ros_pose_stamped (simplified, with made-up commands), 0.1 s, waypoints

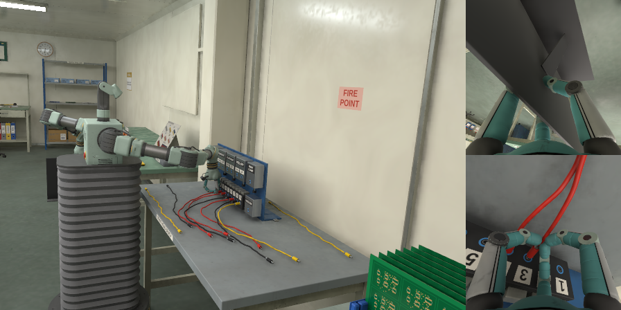R 605 -146 39, 13 1 -99, -2 100 1, 5, tips 0 -12 133, 10 7 131, -5 6 132. L -65 678 51, -2 25 -97, 3 -97 -25, 0, tips 0 7 146, 5 -6 146, -4 -6 145. Base. Camera -179 -2113 650, 40 90 -18, 91 -40 6
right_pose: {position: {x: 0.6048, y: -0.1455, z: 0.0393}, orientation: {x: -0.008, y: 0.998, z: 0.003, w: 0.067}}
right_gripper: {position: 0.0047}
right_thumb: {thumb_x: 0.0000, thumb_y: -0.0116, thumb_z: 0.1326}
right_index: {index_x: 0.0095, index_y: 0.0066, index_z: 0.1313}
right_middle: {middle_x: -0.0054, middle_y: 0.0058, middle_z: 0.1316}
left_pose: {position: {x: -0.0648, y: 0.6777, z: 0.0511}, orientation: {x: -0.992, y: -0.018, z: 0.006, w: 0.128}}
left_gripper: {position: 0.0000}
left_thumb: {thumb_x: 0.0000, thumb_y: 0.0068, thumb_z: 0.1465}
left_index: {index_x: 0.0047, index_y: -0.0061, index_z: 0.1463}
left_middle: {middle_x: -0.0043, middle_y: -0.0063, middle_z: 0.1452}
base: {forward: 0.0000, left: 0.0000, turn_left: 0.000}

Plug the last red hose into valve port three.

right_pose: {position: {x: 0.6104, y: -0.1472, z: 0.0396}, orientation: {x: -0.005, y: 0.998, z: -0.002, w: 0.070}}
right_gripper: {position: 0.0000}
right_thumb: {thumb_x: 0.0000, thumb_y: -0.0023, thumb_z: 0.1276}
right_index: {index_x: 0.0013, index_y: 0.0004, index_z: 0.1253}
right_middle: {middle_x: 0.0028, middle_y: -0.0012, middle_z: 0.1247}
left_pose: {position: {x: -0.0643, y: 0.6768, z: 0.0550}, orientation: {x: -0.991, y: -0.020, z: 0.005, w: 0.129}}
left_gripper: {position: 0.0574}
left_thumb: {thumb_x: 0.0000, thumb_y: -0.0307, thumb_z: 0.1141}
left_index: {index_x: -0.0354, index_y: 0.0208, index_z: 0.0971}
left_middle: {middle_x: 0.0336, middle_y: 0.0197, middle_z: 0.0990}
base: {forward: 0.0003, left: 0.0000, turn_left: 0.001}
